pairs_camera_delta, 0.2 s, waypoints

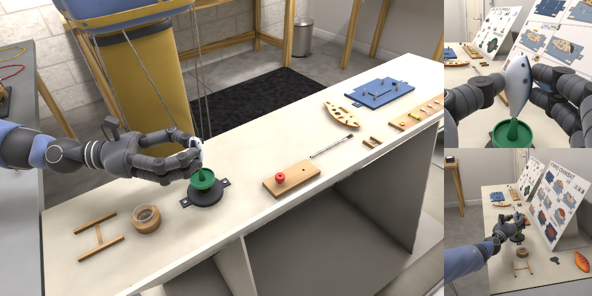R -61 6 532, 100 -4 -8, -4 64 -77, 26, tips 0 -25 176, 15 23 178, -15 23 178. Base. Camera 484, -10 -74 -66

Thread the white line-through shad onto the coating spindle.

position x=+0 y=+4 z=+3 rotation rx=+0.0 ry=+0.0 rz=+0.2 grip=-15 thumb thumb_x=+0 thumb_y=+11 thumb_z=-3 index index_x=+0 index_y=-8 index_z=-2 middle middle_x=+0 middle_y=-9 middle_z=-3 | base forward=+0 left=+0 turn_left=+0.0
